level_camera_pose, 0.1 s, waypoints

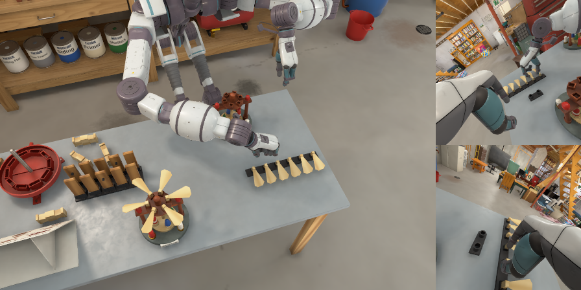R 198 1200 753, 4 100 7, 100 -4 6, 19, tips 21 30 153, 23 85 155, 9 54 93. L 276 1026 1024, 0 100 -5, -30 5 95, 22, tips 21 -28 153, 22 -87 155, 9 -54 93. Base. Camera 1299, 0 83 55, 100 0 0
R549800438504600507600496506019t500500500i500500500m500500500 L569757506500600495470505595022t500500500i500500500m500500500 B500500500

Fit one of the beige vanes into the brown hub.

R552806433503600507599496514019 L569757506501600496470504595022i500500499
